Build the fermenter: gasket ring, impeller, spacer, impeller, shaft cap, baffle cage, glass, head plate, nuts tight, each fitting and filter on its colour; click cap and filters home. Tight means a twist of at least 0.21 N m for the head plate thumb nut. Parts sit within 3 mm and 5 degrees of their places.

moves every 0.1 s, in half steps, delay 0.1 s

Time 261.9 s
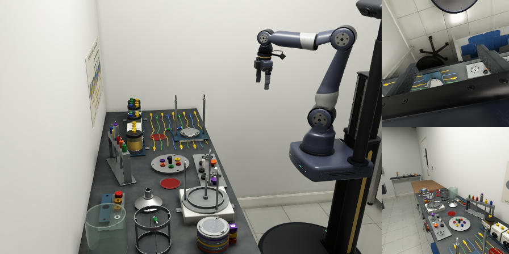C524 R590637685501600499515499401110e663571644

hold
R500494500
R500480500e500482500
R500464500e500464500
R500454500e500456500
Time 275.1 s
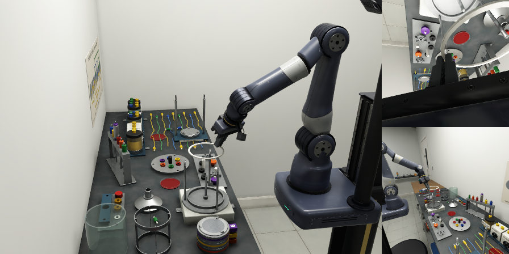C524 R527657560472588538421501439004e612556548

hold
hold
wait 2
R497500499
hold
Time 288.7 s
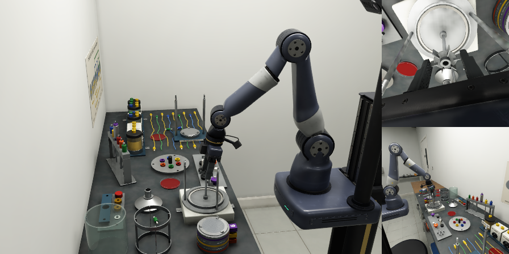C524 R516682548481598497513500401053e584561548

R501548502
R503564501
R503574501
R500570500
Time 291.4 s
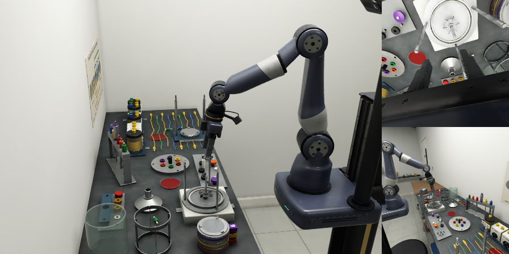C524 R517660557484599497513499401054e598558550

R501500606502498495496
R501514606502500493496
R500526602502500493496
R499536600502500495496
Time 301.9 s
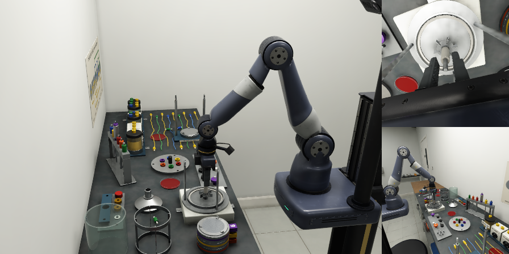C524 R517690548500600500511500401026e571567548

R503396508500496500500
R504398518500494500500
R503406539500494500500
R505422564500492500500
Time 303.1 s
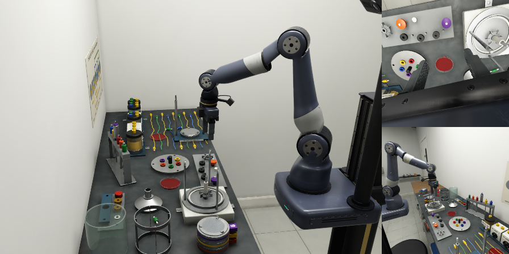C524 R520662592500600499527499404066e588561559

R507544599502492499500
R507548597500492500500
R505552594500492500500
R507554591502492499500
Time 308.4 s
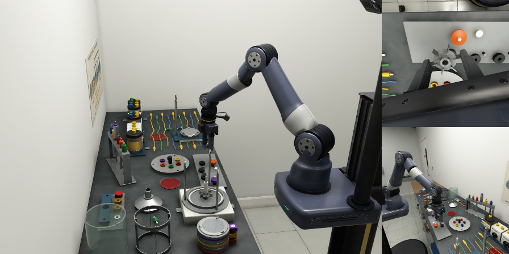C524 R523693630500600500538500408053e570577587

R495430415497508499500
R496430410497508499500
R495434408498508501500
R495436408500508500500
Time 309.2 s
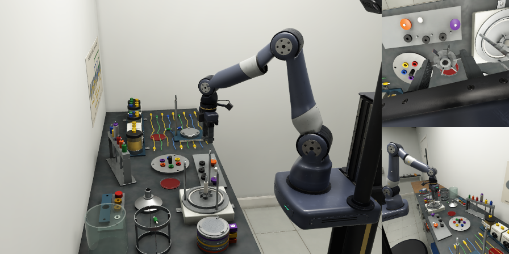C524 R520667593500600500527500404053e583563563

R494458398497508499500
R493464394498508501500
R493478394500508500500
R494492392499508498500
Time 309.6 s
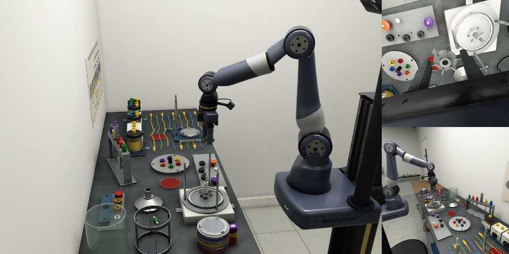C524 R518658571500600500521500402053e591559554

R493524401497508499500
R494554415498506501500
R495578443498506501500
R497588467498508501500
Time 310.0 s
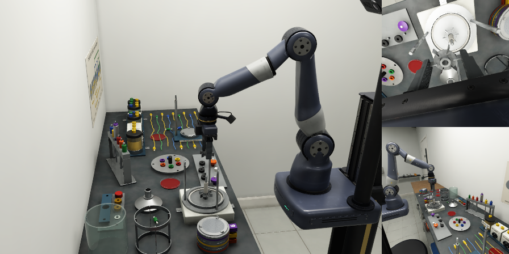C524 R517665550501600500516500401053e589560549

R498576488
R499552498
R503526501
hold
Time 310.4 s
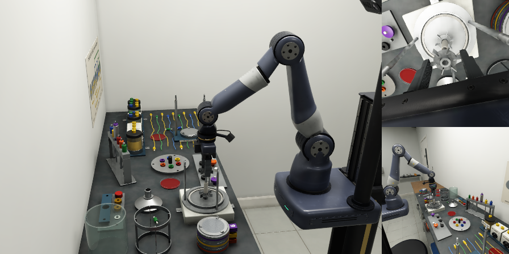C524 R516680548501600500513499401053e579563548

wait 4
R501498502
hold
R501500502
R501500502
hold
hold
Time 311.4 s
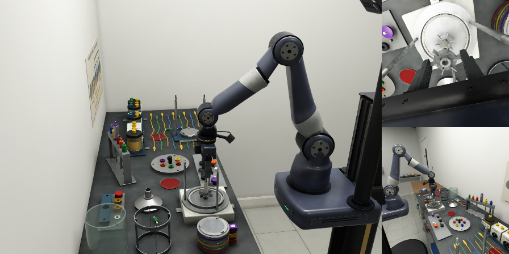C524 R516680548501600500513499401053e578563548

R500506500
R500516500
R500520500
R501520502
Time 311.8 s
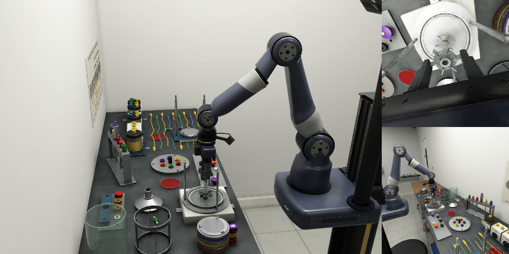C524 R516682548501600500513500401053e577564548

R503524501
R503526501
R500522500
R500516500
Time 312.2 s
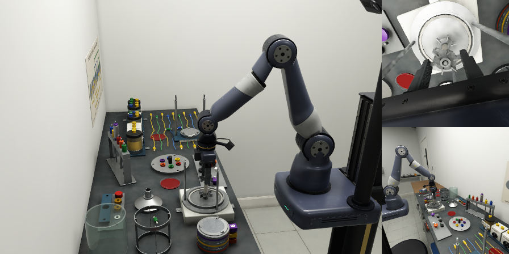C524 R516688548501600500513499401053e574565548

hold
hold
hold
R501500502500502500511
hold
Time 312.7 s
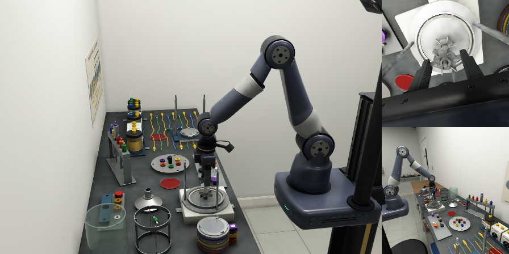C524 R516689548501600500513500401053e572566548

hold
hold
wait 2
R502482499
R502462499500500500496
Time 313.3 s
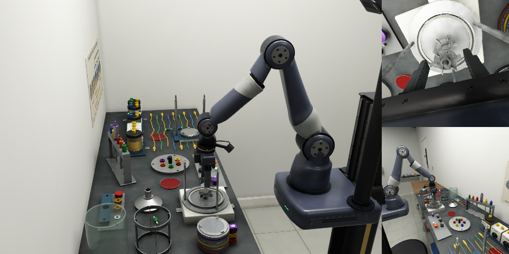C524 R516689548501600500512500401064e572566548

R503432501500504500500
R502410506500508500496
R506400517500514500500
R509404531500518500496
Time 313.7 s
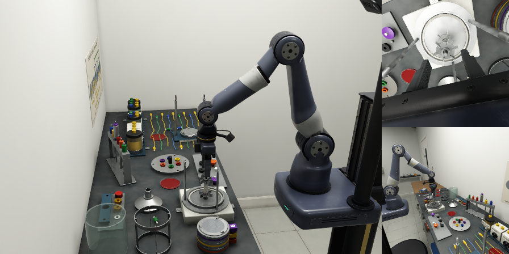C524 R516676548500600500509500400056e581562548

R512418553500520500500
R517436572500520500496
R519462591500522500500
R523488600501522497496
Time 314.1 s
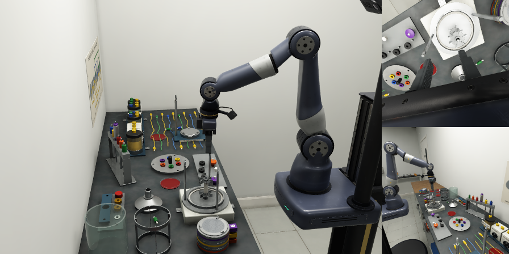C524 R519658559500600499495499400048e593559550

R523512600502520499500
R522528598500520500496
R521540595500520500500
R520550593502520499496
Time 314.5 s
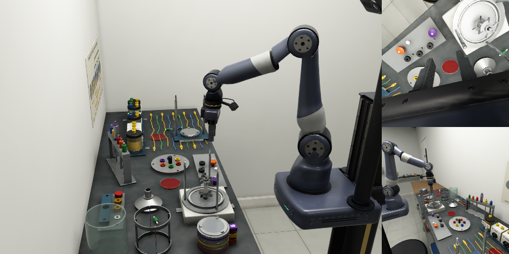C524 R524659580500600499479499402040e593559555

R519558584502520499500
R517566579502520499496
R516572575503520501500
R516576569503520501500
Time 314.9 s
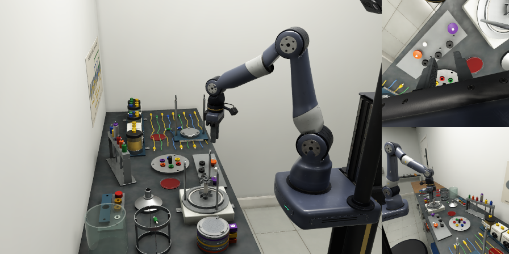C524 R528671599500600499464499407032e586562564

R513582561500520500500
R510588554500520500500
R508592542503520501500
R509590531503520501497
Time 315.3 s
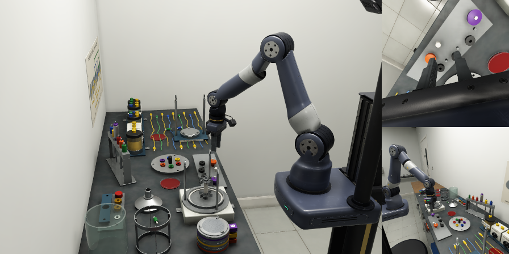C524 R531692613500600499449499414032e574571579

R506570517500516500497
R502546506500510500500
R500522500
hold
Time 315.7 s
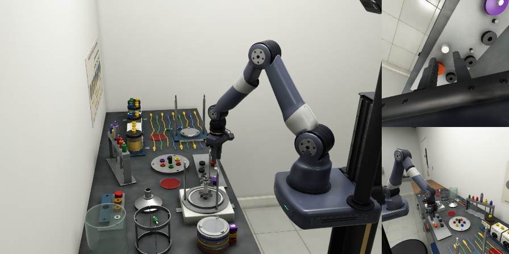C524 R532705617500600499441500420029e569577585

hold
hold
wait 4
R501500497
hold
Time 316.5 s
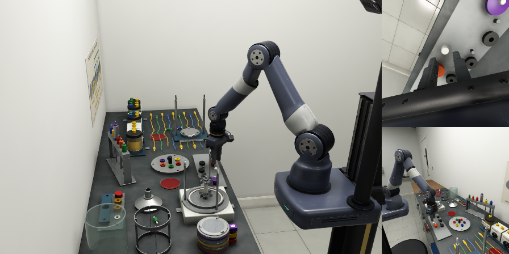C524 R532706616500600500441500419029e569577585

hold
hold
R502512499
R502526499
R502538499
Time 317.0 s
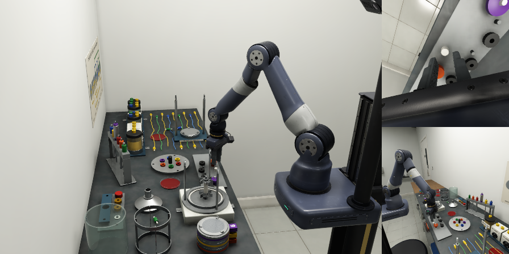C524 R532709616500600500441500419029e567579586

R500540500
R500536500
R502526499
R502514499
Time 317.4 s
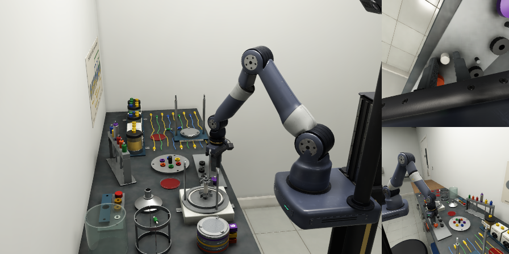C524 R532716616500600500441500419029e564582589

hold
hold
R500498500501502502471
hold
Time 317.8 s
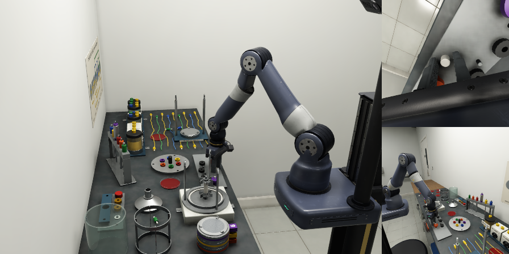C524 R532717616500600500441500420029e563584590

R502498499500500500500
hold
hold
hold
R500486500
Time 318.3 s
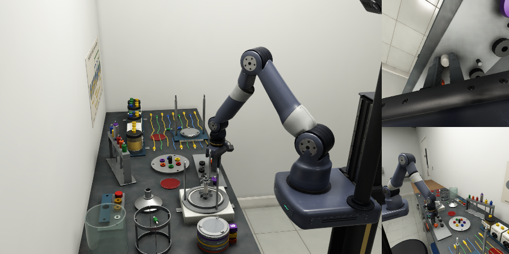C524 R532717616500600500440500420015e563583589

R500468500
R500442494500496500500
R499422485500494500500
R495412468500490500500
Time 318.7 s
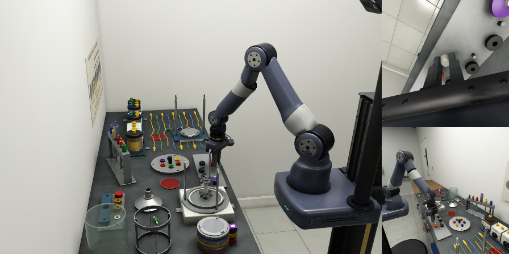C524 R532708616499600500442500419015e567579587

R491412450500484500500
R489414438499482498500
R488418434499482498500
R487422433500482500500
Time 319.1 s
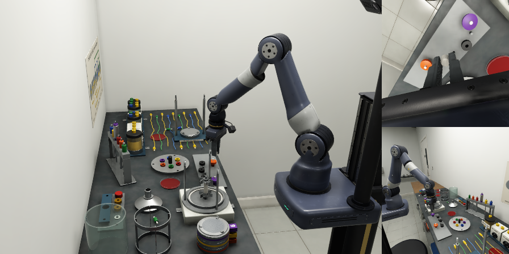C524 R529689605500600500451500413015e576568574

R486424429498482501500
R487428426497482499500
R484432425499482498500
R483434421500482500500
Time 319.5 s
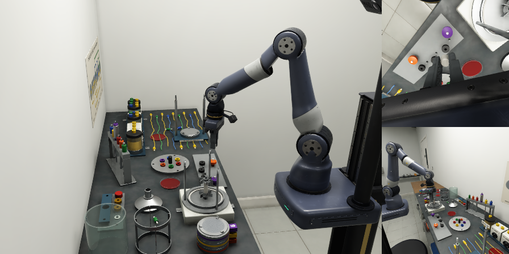C524 R526673589500600500464500407015e585562562

R484438419498482501500
R482442413497482499500
R481450409497482499500
R479470405498482501500
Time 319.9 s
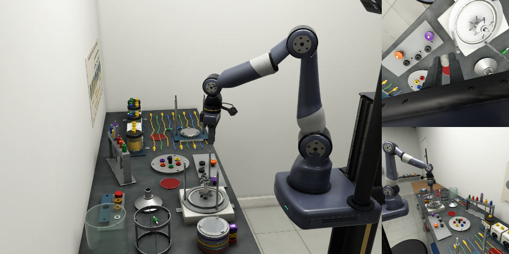C524 R522660571501600500477500403015e593559554

R479492405498484501500
R482530417499484498500
R486562435497482499500
R490584459498482501500
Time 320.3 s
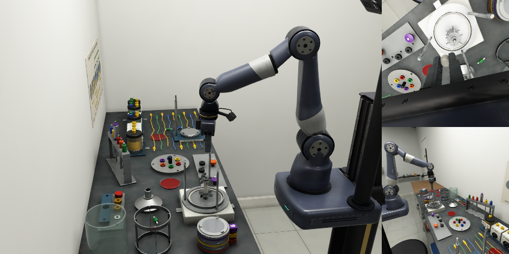C524 R518661552502600500490500401015e591559549

R495588480498484501500
R500570494500490500500
R500546500
R503520501
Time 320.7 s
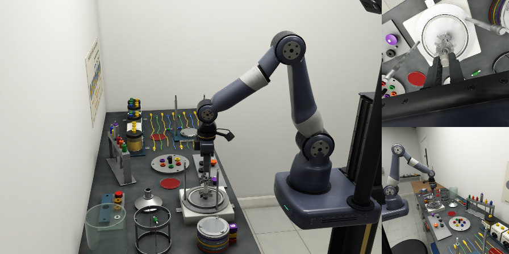C524 R517678548502600500499500400015e580563548

R503506501
hold
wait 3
R499498503
hold
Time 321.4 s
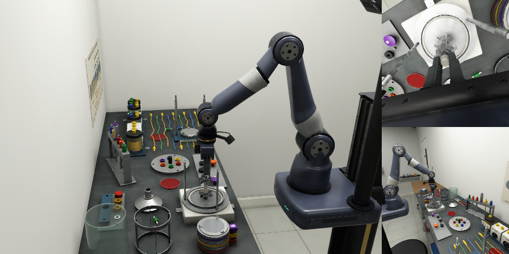C524 R517680548501600500499500400015e578563548

hold
R503500501
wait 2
R501508502
R501518502498500501500
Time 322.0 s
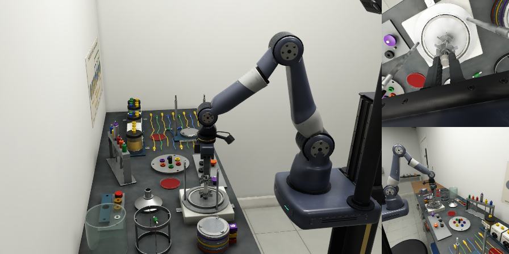C524 R517680548501600500499500400015e578563548

R500520500
R502518499
R502516499
R503518501
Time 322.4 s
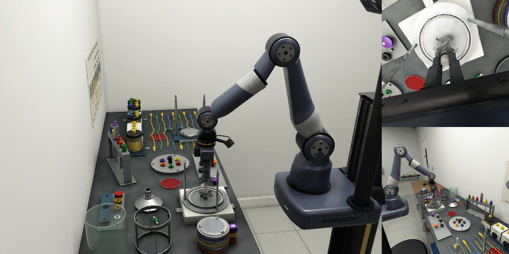C524 R517685548501600499499499400015e575565548

R501518502
R503526501
R503534501
R503538501
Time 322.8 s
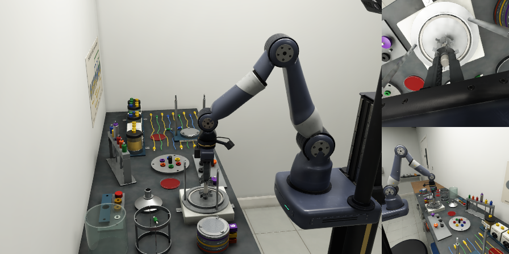C524 R516685548500600499499499400016e574565548

hold
hold
R503524501
R503514501
R503504501
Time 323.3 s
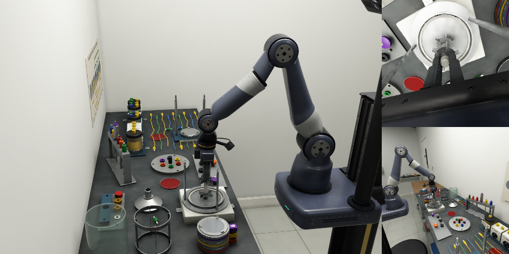C524 R516686548500600499499499400015e574565548

R503496501
R503496501500500500500
hold
R503494501
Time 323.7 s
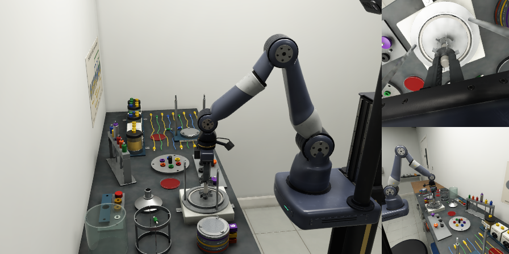C524 R516686548501600499499499400015e575565548

hold
R503494501500500500511
hold
hold
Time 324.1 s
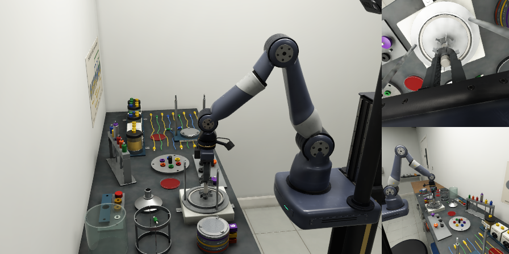C524 R517685548500600500499500400024e575565548

hold
hold
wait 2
R501482502
R500458500500498500496
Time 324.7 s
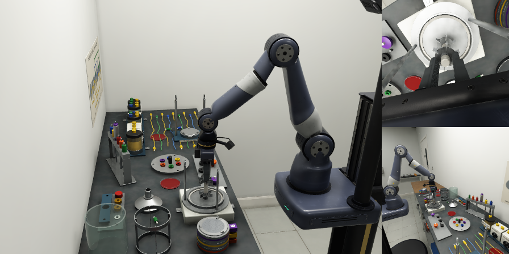C524 R517685548501600499499499400026e575565548

R494428496500494500500
R483410487500486500500
R460418470500480500500
R436434450500476500500
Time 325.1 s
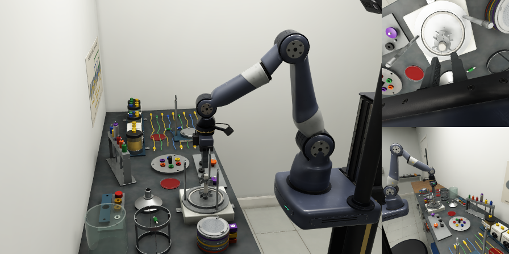C524 R514669546500600499506499400022e583562547

R419458439500474500500
R414476437500474500500
R411490434500474500500
R411498434500474500500
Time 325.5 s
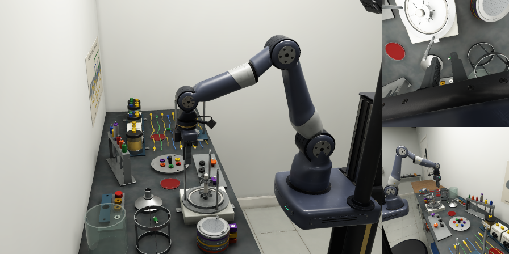C524 R494661531501600500528500404022e570567542

R411508434500474500500
R414518435499474503500
R416528436499474503500
R420538441499474503500
